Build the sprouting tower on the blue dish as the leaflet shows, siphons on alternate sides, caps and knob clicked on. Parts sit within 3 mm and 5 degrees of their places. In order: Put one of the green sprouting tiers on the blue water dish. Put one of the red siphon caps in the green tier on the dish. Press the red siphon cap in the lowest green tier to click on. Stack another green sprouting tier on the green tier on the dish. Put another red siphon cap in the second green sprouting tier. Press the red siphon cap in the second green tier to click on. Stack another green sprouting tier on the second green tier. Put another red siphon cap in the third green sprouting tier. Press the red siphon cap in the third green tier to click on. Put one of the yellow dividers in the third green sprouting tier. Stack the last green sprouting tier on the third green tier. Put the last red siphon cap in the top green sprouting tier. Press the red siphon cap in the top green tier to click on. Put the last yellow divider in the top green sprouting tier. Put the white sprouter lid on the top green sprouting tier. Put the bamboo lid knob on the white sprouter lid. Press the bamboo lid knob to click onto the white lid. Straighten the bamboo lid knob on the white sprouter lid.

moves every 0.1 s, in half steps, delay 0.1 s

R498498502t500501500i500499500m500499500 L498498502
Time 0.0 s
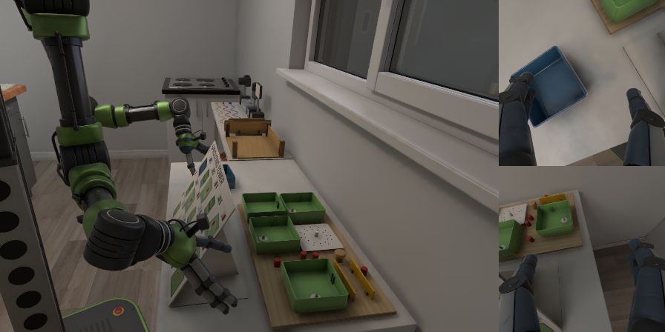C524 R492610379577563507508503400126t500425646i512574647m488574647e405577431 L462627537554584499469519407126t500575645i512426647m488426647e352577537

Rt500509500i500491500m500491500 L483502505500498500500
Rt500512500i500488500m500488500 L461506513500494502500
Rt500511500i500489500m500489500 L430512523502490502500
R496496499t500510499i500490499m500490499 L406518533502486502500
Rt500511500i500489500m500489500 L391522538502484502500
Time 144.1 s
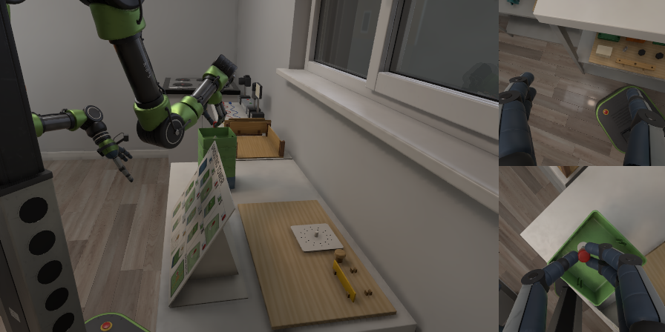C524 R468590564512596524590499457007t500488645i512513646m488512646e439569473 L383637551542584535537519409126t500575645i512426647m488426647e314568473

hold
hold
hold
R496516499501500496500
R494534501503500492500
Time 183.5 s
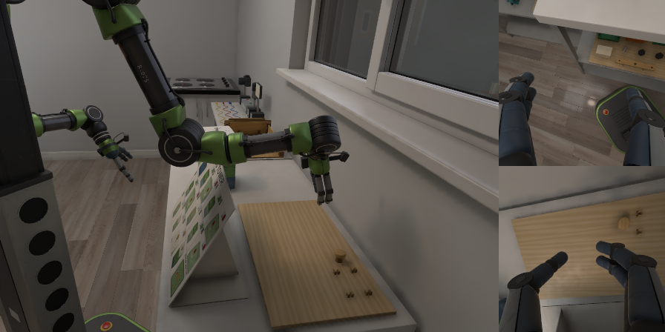C524 R557612462522597509512506401040t500471645i512528647m488528647e461567444 L384637551542584535537519409126t500575645i512426647m488426647e314568473

R537566393490506500500
R523558408491506498500
R510542433
R503524460
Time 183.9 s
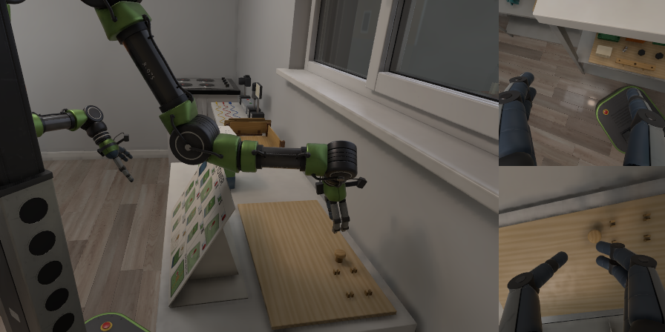C524 R565623445522598504509502400040t500471645i512528647m488528647e469562439 L384637551542584535537519409126t500575645i512426647m488426647e314568473

hold
hold
hold
hold
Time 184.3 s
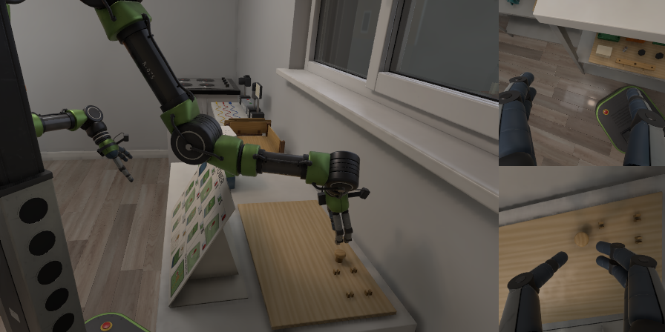C524 R566626440522597502508500400040t500471645i512528647m488528647e470562437 L384637551542584535537519409126t500575645i512426647m488426647e314568473

hold
hold
R496496502
hold
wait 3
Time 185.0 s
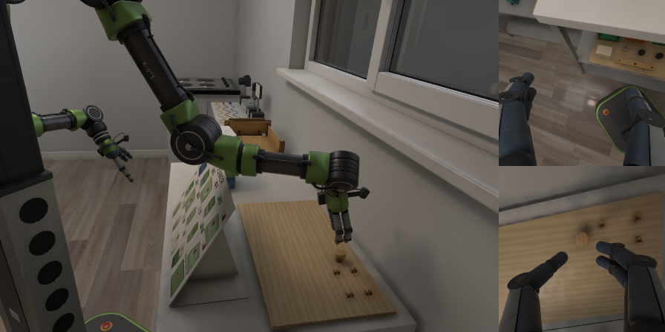C524 R566626440522597502508500400040t500471645i512528647m488528647e470562437 L384637551542584535537519409126t500575645i512426647m488426647e314568473

R503522500
R510548500
R514570501
R517576500t500504500i500495500m500495500
R514572501t500505500
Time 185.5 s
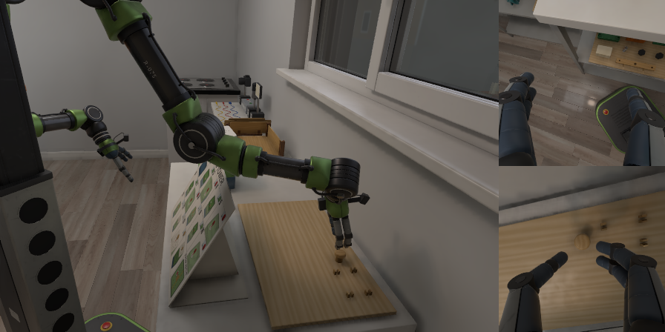C524 R567632440522597502508500400040t500471645i512528647m488528647e473560437 L384637551542584535537519409126t500575645i512426647m488426647e314568473

R512558501i500495500m500495500
R506538499t500505500i500495500m500494500
Rt500505500i500495500m500495500
R498504499i500495500m500494500
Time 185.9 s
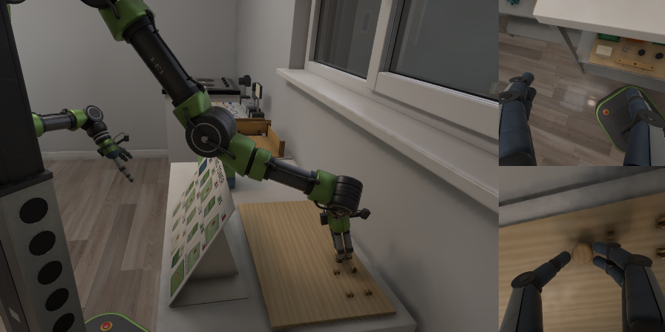C524 R570642440522598502508500400029t500476645i512523647m488522647e479556436 L384637551542584535537519409126t500575645i512426647m488426647e314568473

Rt500499500i500495500m500499500
Rt500501500i500499500m500498500
Rt500509497i500494498m500493497
Rt500517494i500489496m500487496
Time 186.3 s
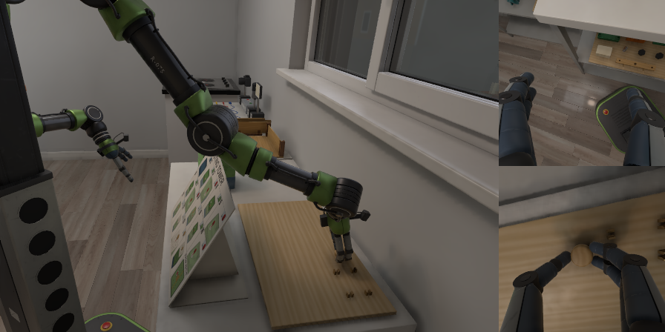C524 R570643440522597502508500400025t500477646i512519647m488520647e480555436 L384637551542584535537519409126t500575645i512426647m488426647e314568473

Rm500487496
R498484503i500489496m500488496
R496462509503496500500
R491434528506494499500
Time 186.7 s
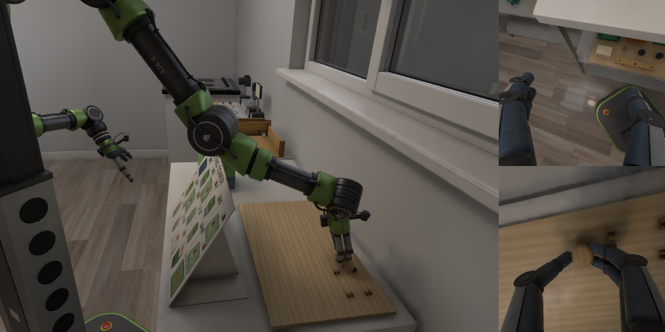C524 R570643440522597502508500400022t500480645i512518647m488519647e480556436 L384637551541584535537519409126t500575645i512426647m488426647e314568473

R480412555508490499500
R470400577510490497500t500515494i500488495m500487495
R461398593510488497500t500517493i500486495m500485494
R453400600510488500500t500519492i500485494m500483493
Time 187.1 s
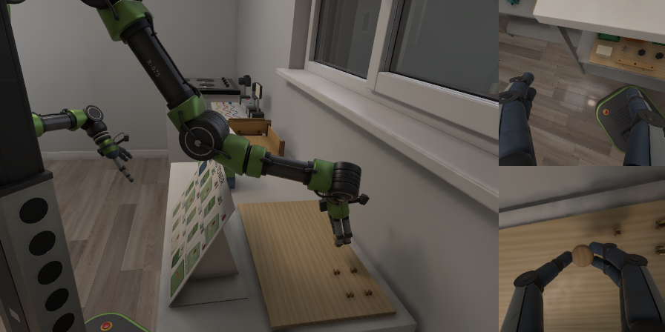C524 R568631447523597506512504401022t500480645i512518646m488519647e473560439 L384637551541584535537519409126t500575645i512426647m488426647e314568473

R448404604510488500500t500520492i500484494
R443410604510488500500
R437414605511486498500
R433418604511486498500
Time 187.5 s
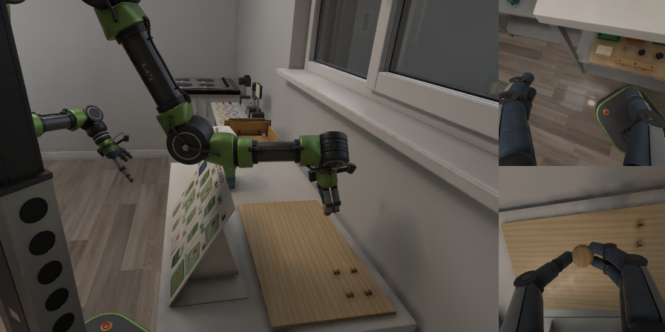C524 R561616463523597512518508402021t500480644i512518646m488519647e465565444 L384637551541584535537519409126t500575645i512426647m488426647e314568473

R428422604510484497500
R423426605510484497500
R420430605510482497500
R417432605510482497500
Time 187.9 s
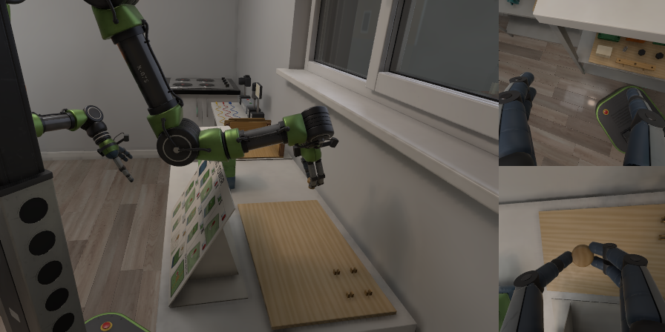C524 R550604480523595519526513404021t500480644i512518646m488519647e457568448 L384637551541584535537519409126t500575645i512426647m488426647e314568473

R415436604508482499500
R411442603507480498500
R409444602505480496500
R405448601504478495500
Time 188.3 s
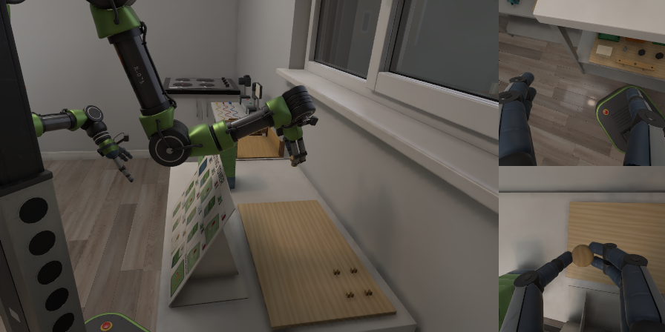C524 R537594497523594525535516408021t500480644i512518646m488519647e450570451 L384637551541584535537519409126t500575645i512426647m488426647e314568473

R402452602502478497500
R399456599501476496500
R398458601500476497500
R395462599498476496500
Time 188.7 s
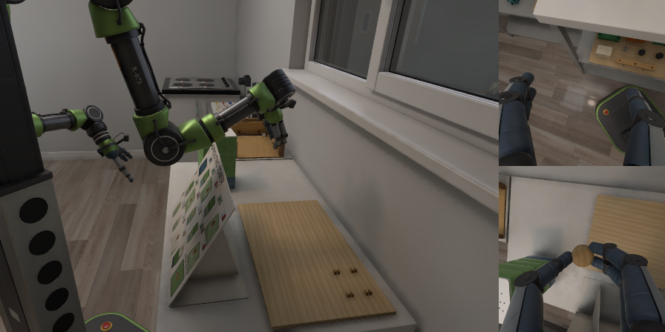C524 R522586514522593529547516413021t500480644i512518646m488519647e445571454 L384637551541584535537519409126t500575645i512426647m488426647e314568473

R393466598495476496500
R391472596492476497500t500517494i500486495m500485495
R390474595491476498500t500514495i500488495m500487495
R387480596488476499500t500516494i500486495m500485495
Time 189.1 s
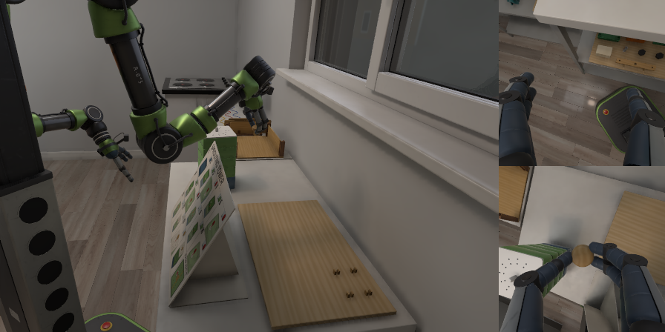C524 R506581530520594529558512419021t500480644i512518646m488519647e442572457 L384637551541584535537519409126t500575645i512426647m488426647e314568473

R384484593487476500500t500519493i500485494m500483494
R383490590486476499500t500520492i500484494
R383496588484476501500m500483493
R391502576484478501500
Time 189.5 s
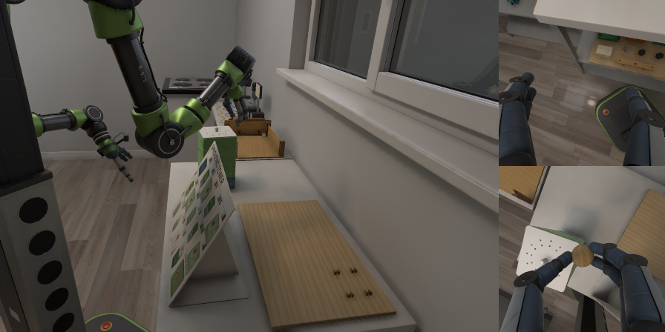C524 R488578545518595524568506427021t500480645i512518646m488519647e441571464 L384637551541584535537519409126t500575645i512426647m488426647e314568473

R405506561486482502500
R432506542489488502500
R459504522t500514496i500488496m500487496
Rt500513496i500489496
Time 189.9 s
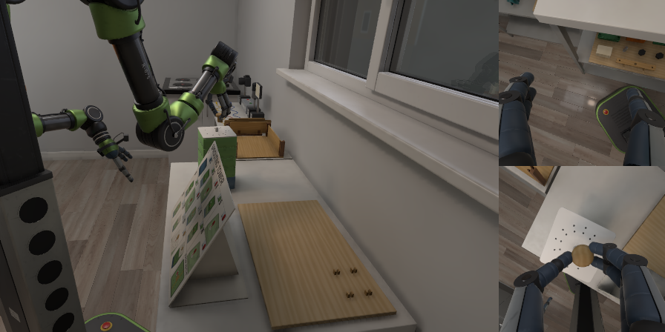C524 R472579556515597518575500434021t500480644i512518646m488519646e440569471 L383637551542584535537519409126t500575645i512426647m488426647e314568473

hold
Rt500514495m500488496
hold
hold
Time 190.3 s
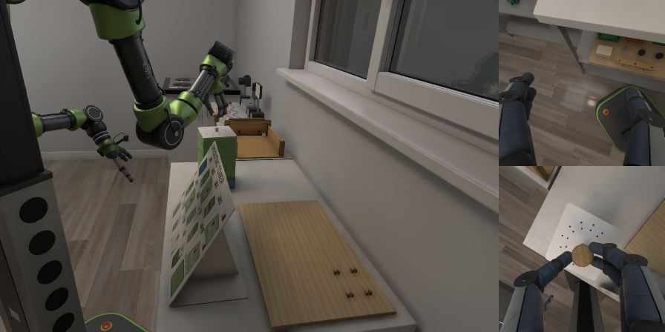C524 R470579557514598517576500435022t500479645i512518646m488519647e439569472 L383637551542584535537519409126t500575645i512426647m488426647e314568473

hold
R500500497
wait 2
R501516498
R503530500501498498500
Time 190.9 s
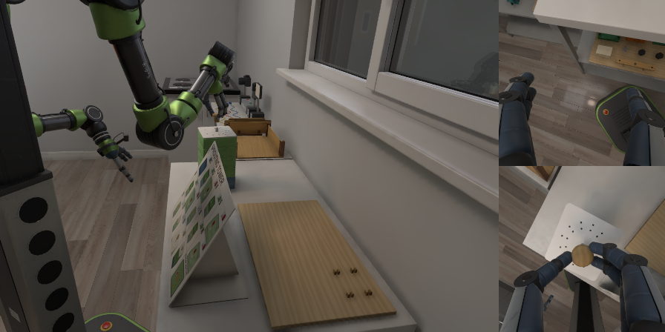C524 R470580557514598517576500435022t500479645i512518646m488519647e439569472 L383637551542584535537519409126t500575645i512426647m488426647e314568473

R503538500
R500534500
R498526499
R498524499
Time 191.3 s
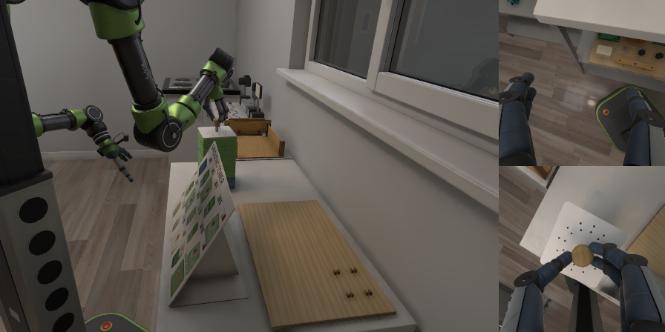C524 R471585557515597517577500436022t500479645i512518646m488519647e438570470 L383637551542584535537519409126t500575645i512426647m488426647e314568473

R498520496
R498518496
R499512494
R498508493
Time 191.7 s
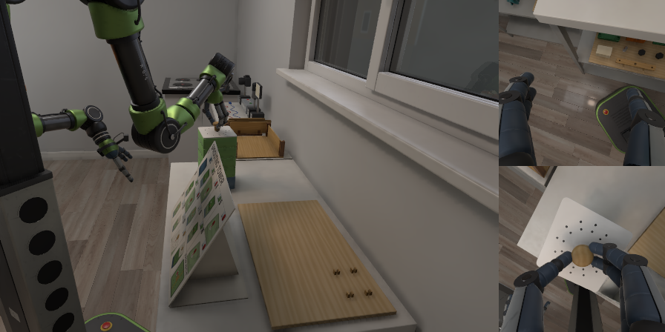C524 R471589557515597517577500436022t500479645i512518646m488519647e437570468 L383637551542584535537519409126t500575645i512426647m488426647e314568473

R499504494
hold
hold
Rt500511496i500491497m500490496
Rt500504499i500497499m500496499
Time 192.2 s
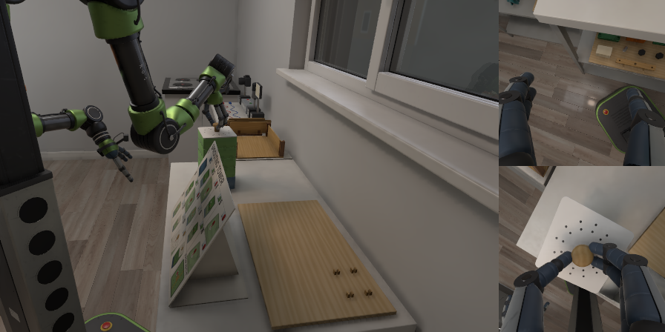C524 R471589557515597517577500436022t500479645i512518646m488519647e437571468 L383637551542584535537519409126t500575645i512426647m488426647e314568473

Rt500499500i500501500m500501500
Rt500498500i500502500m500502500
Rt500497500i500503500m500503500
Rt500496500i500504500m500504500
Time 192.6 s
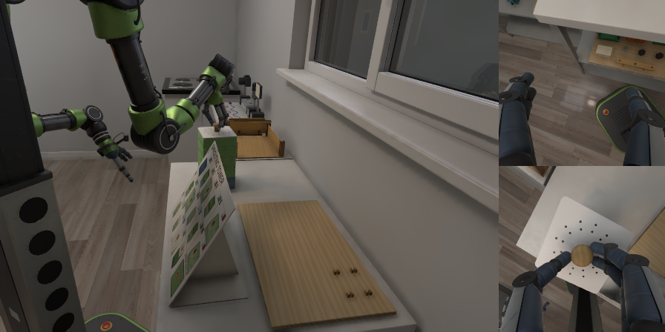C524 R471589557515597517577500436026t500477645i512520646m488521647e437571468 L383637551542584535537519409126t500575645i512426647m488426647e314568473

Rt500494500i500508500m500507500
Ri500506500
Rt500498500
hold
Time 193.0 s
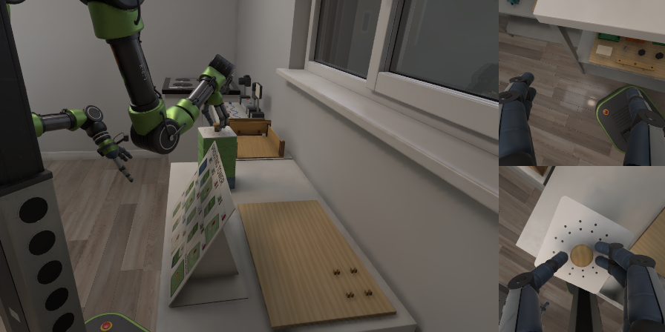C524 R471590557515597517577500436039t500471645i512527647m488527647e437571467 L383637551542584535537519409126t500575645i512426647m488426647e314568473

R498496499
R498480499
R497462500
R490458513502500501500
R484466525
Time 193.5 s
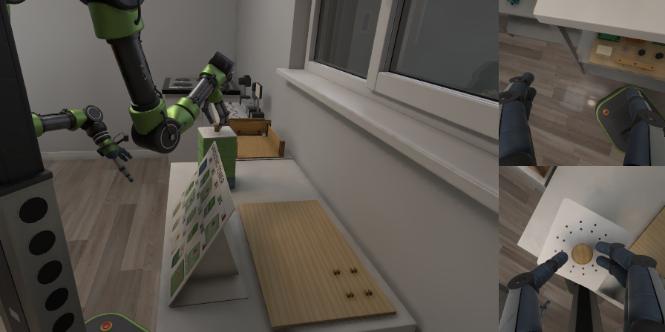C524 R471586557515597517577500436039t500471645i512527647m488528647e437570468 L383637551542584535537519409126t500575645i512426647m488426647e314568473

R478482533503500500500
R478496533
R483506523
R492514511
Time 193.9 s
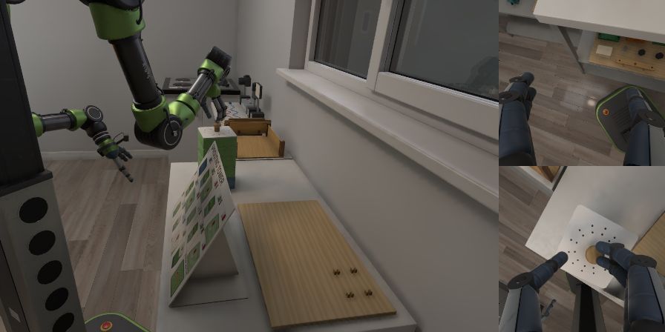C524 R468584562515597518577500436039t500471645i512527647m488528647e438569472 L383637551542584535537519409126t500575645i512426647m488426647e314568473

R498516499
R504520495
R506524495m500499501
R506528495
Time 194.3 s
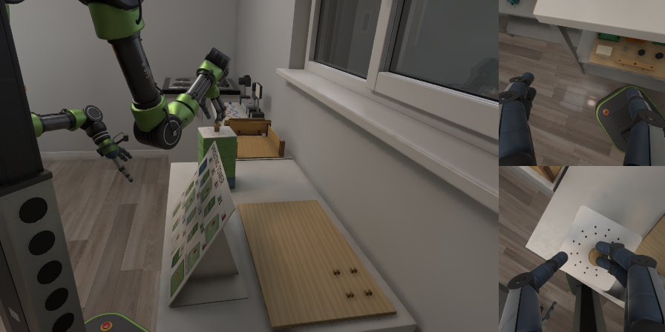C524 R467585563516597518577500436038t500471645i512527647m488526645e438569472 L383637550542584535537519409126t500575645i512426647m488426647e314568473

R505526496
Rm500503503
Rm500505504
Rm500506505
Rm500508506
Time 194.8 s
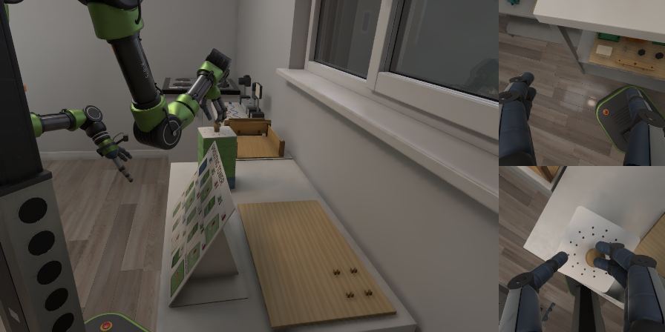C524 R468585562516597518577499436037t500471645i512527647m488523643e438569472 L383637550542584535537519409126t500575645i512426647m488426647e314568473

Rm500509506
R497516500m500510506
R490504503m500511506
R495484504m500511506
R504464501m500511505
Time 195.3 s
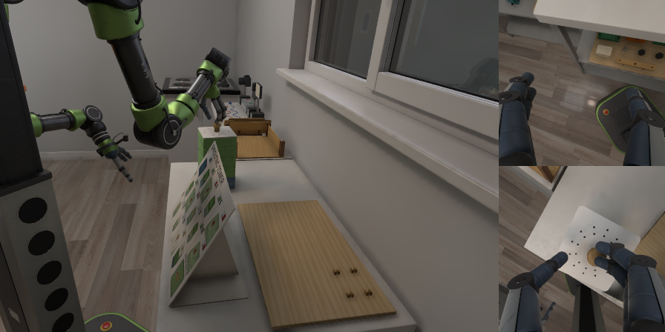C524 R467585563516597518577499436038t500471645i512527647m488526646e438569473 L383637551542584535537519409126t500575645i512426647m488426647e314568473

R532448494
R562438486m500500499
R587446480t500496500i500504500m500498497
R604460477
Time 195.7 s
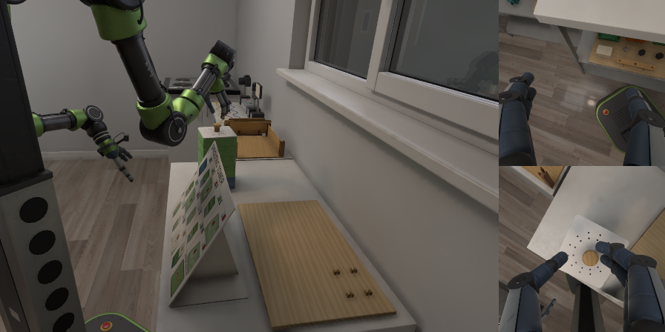C524 R473577562515597518577500436042t500471645i512528647m488533650e441568475 L383637551542584535537519409126t500575645i512426647m488426647e314568473

R607476477t500493500i500507500m500503498
R601486481
R582492483t500494500i500507500m500505499
R561496488
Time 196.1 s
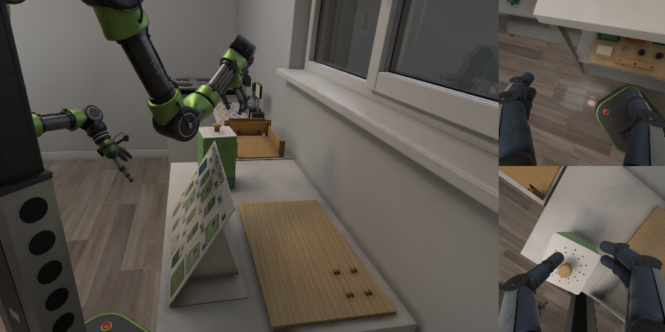C524 R490573559515597519577501436052t500465645i512534647m488535647e449565479 L383637551542584535537519409126t500575645i512426647m488426647e314568473

R537496490i500503500
hold
R506498495m500501500
hold
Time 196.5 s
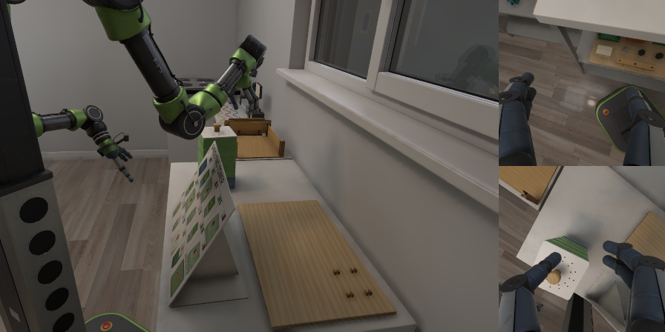C524 R496573558515597519577501436059t500462645i512538647m488537647e453563480 L384637551542584535537519409126t500575645i512426647m488426647e314568473

hold
hold
R483496500511500498500
R464492498520500497500
R428494494524500498500
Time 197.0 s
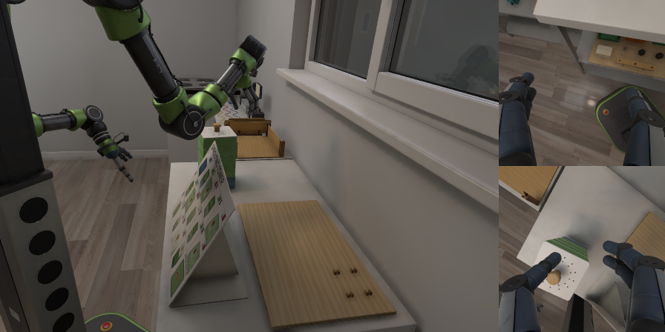C524 R496573558515597521577502436059t500462645i512538647m488538647e453563479 L384637551542584535537519409126t500575645i512426647m488426647e314568473

R400494491517502500500t500503500i500496500m500496500
R380496484502502501500t500505500
R380494481486502502500t500503500i500497500m500497500
R396496483479500502500t500505500i500495500m500495500
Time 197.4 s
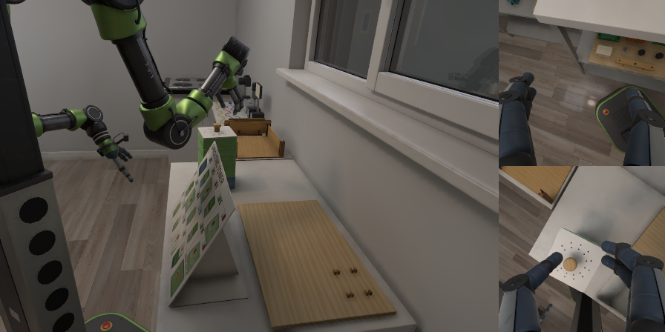C524 R481572557516595528576506435053t500465645i512535647m488535647e444568472 L383637551542584535537519409126t500575645i512426647m488426647e314568473

R421500489479500502500t500505500i500495500m500495500
R450502493i500495500m500495500
Ri500498500m500498500
Rt500510498i500492499m500492499
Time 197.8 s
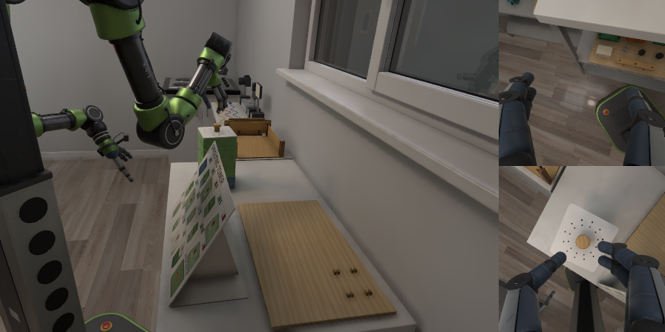C524 R468572555515597518576500435043t500469645i512530647m488530647e440569473 L383637551542584535537519409126t500575645i512426647m488426647e314568473

R498500496499500502500t500503500i500497500m500497500
Rt500508499i500493499m500493499
Rt500496501i500502500m500502500
R500512500
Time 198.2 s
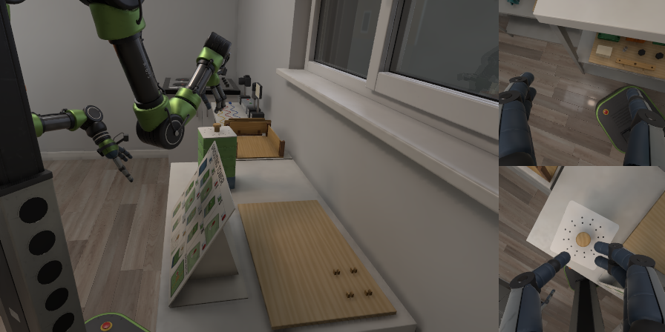C524 R468572555515597517576500435031t500476645i512525646m488525646e439569473 L383637551542584535537519409126t500575645i512426647m488426647e314568473

R506536502
R509562504
R512576507
R511578508500500500500t500505500i500496500m500496500
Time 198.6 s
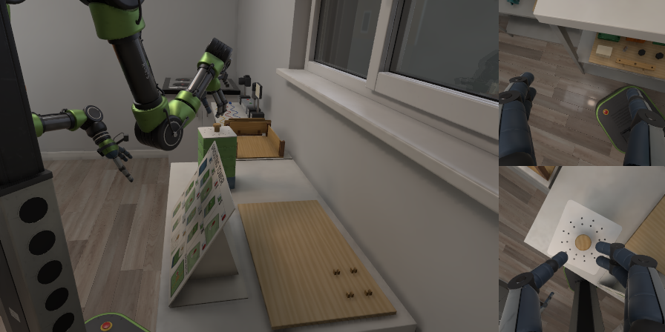C524 R469578555515597517576500435039t500471645i512527646m488528646e439569471 L383637551542584535537519409126t500575645i512426647m488426647e314568473

R508568509
R505552506
R503530502t500505500i500496500m500496500
Ri500496500m500496500
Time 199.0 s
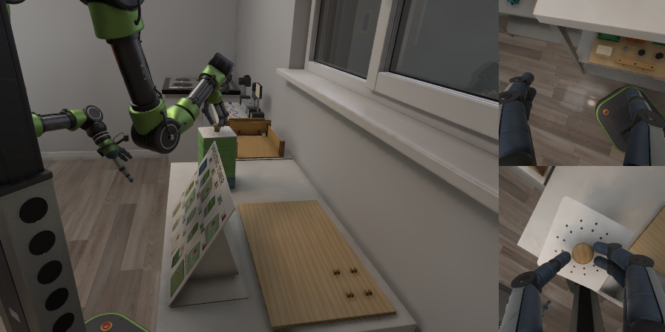C524 R470589557514598517576500435031t500476645i512524646m488524646e437570468 L383637551542584535537519409126t500575645i512426647m488426647e314568473

Rt500504500i500496500m500496500
Rt500499500i500496500m500496500
Rt500501500i500501500m500501500
Rt500508497i500495498m500495498
Rt500517494i500489497m500490497
Rt500522491i500484495m500484495
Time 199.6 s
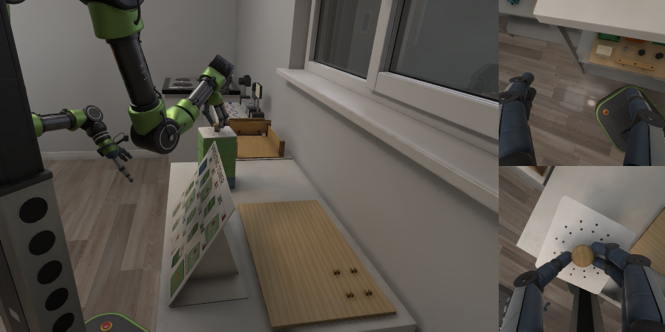C524 R471590557515597517576500435024t500479645i512521646m488520646e437571468 L383637551542584535537519409126t500575645i512426647m488426647e314568473

R498500499t500520492
hold
R497502498i500484495
hold
R495502496
hold
R496500495
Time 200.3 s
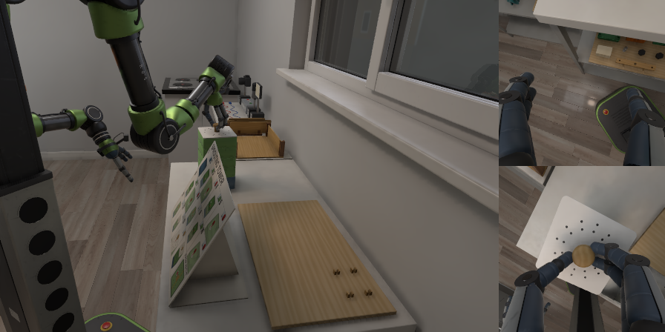C524 R470590557515597517576500435022t500481644i512520646m488520646e437571467 L383637551542584535537519409126t500575645i512426647m488426647e314568473

R496500495
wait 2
Rt500514494i500488496m500488496
Rt500505499i500496499m500496499
Rt500499500i500501500m500501500
Rt500498500i500502500m500502500
Rt500497500i500503500m500503500
Rt500496500i500504500m500504500
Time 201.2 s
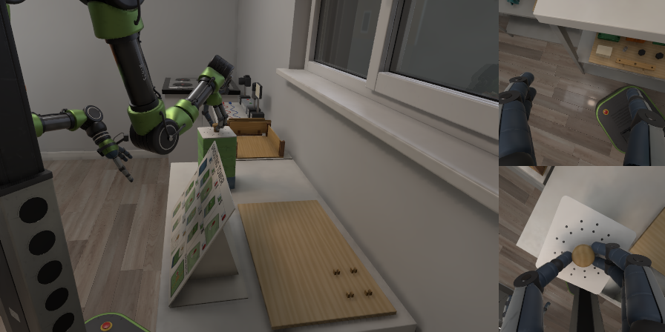C524 R470590557515597517576500435026t500479645i512522646m488521646e437571467 L383637551542584535537519409126t500575645i512426647m488426647e314568473

Rt500494500i500505500m500505500
hold
Ri500502500
hold
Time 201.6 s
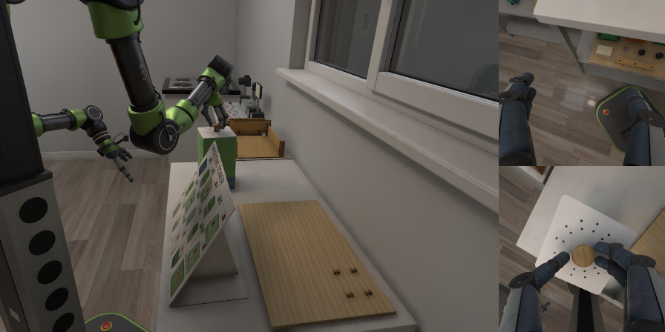C524 R470590557515598517576500435036t500473645i512527646m488526646e436571467 L383637551542584535537519409126t500575645i512426647m488426647e314568473

R498494499
R498474499m500501500
R504450498
R525428493
R550422487t500495500i500504500m500504500
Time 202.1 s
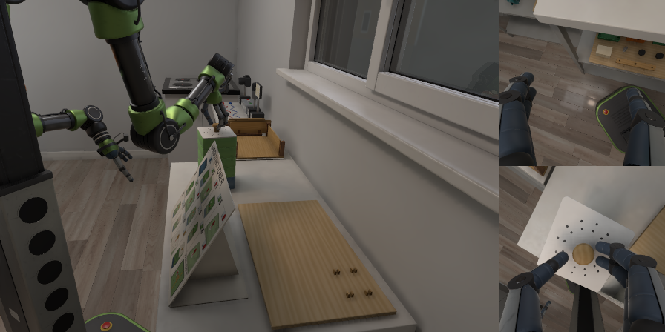C524 R470587557515597517576500435038t500472645i512527646m488527646e437571468 L383637551542584535537519409126t500575645i512426647m488426647e314568473

R579436481
R595456476i500504500m500504500
R589476477t500492500i500508500m500508500
R571488481
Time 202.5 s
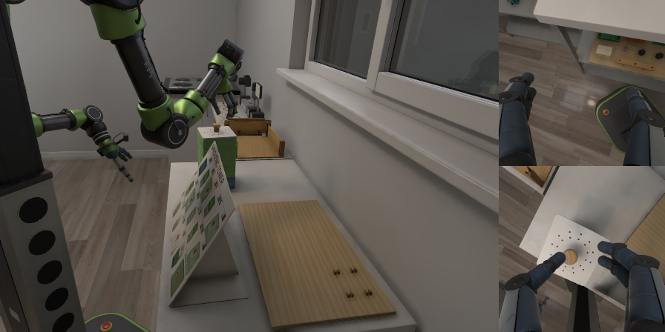C524 R480577555515597517576500435046t500468645i512531646m488531646e444568473 L383637551542584535537519409126t500575645i512426647m488426647e314568473

R541494488
hold
hold
hold
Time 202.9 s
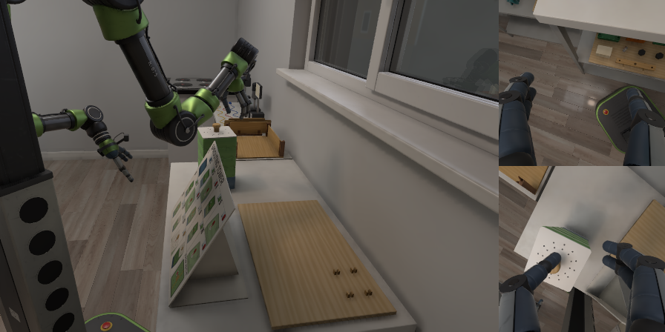C524 R489576552514598517576500435059t500461645i512537646m488537646e448566475 L384637551542584535537519409126t500575645i512426647m488426647e314568473

R498498499
hold
hold
hold
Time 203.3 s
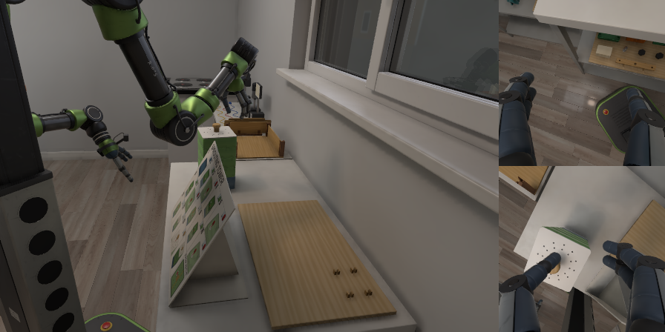C524 R489575552515597517576500435059t500461645i512537646m488537646e448566475 L383637551542584535537519409126t500575645i512426647m488426647e314568473

hold
hold
hold
hold
